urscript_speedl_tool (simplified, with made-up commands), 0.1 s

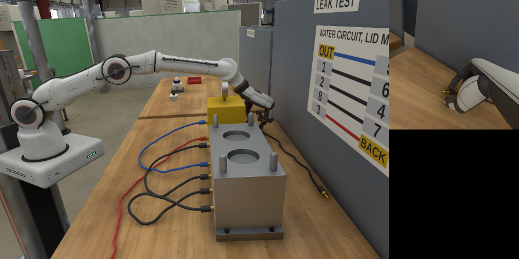R 253 439 1060, 1 100 8, 100 -1 -3, 18, tips 25 32 177, 29 80 178, 9 62 105, -14 57 94, -30 56 85. Base. Camera 464, -2 38 92, 100 6 0

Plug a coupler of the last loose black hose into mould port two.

speedl(in_tool([-0.026, 0.009, -0.004, -0.06, -0.38, -0.30]), a=5)
rq_move(193)
set_thumb([-0.002, 0.021, -0.081])
set_index([-0.022, 0.045, -0.114])
set_middle([0.000, 0.000, 0.000])
set_ring([0.000, 0.000, 0.000])
set_little([0.000, 0.000, 0.000])
set_base([0.000, 0.000, 0.00])
